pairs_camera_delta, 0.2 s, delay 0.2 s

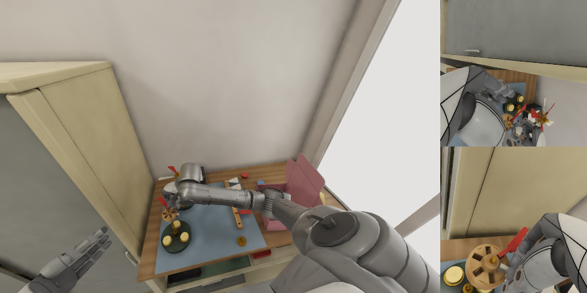R -210 269 664, 1 89 46, -88 -21 43, 0, tips 18 43 122, 19 59 124, 7 49 68, -11 47 60. L -321 235 391, 41 -50 76, 50 -57 -65, 104, tips 9 10 133, 25 -112 135, 6 -113 135, -11 -113 131. Base. Camera 1627, 0 -83 -56

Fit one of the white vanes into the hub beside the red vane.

R: position x=-9 y=-1 z=+1 rotation rx=-0.4 ry=-14.5 rz=-9.3 thumb thumb_x=+0 thumb_y=+9 thumb_z=-4 index index_x=+1 index_y=-8 index_z=-4 middle middle_x=+0 middle_y=+0 middle_z=+0 ring ring_x=+0 ring_y=+0 ring_z=+0 | L: position x=+0 y=+0 z=+0 rotation rx=-0.1 ry=+0.0 rz=+0.0 | base forward=+0 left=+0 turn_left=+0.0
